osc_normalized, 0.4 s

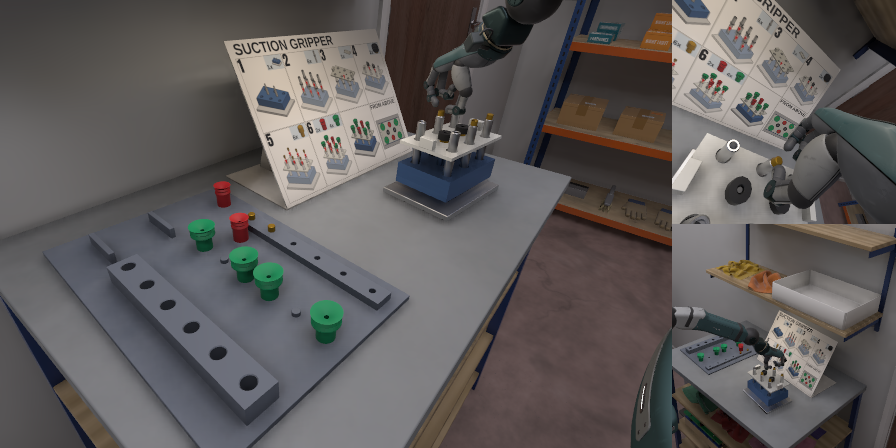R 592 -168 156, 5 -2 -100, 94 -33 5, 14, tips 17 26 106, 17 67 107, 6 43 74. Base. Camera 224 507 365, 57 -62 -54, -71 -70 5

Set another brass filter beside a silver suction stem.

[0.017, 0.218, 0.038, 0.004, -0.001, 0.105, 0.70, 0.000, 0.000, 0.000, 0.000, 0.000, 0.000, 0.000, 0.000, 0.000, 0.000, 0.000, 0.000]
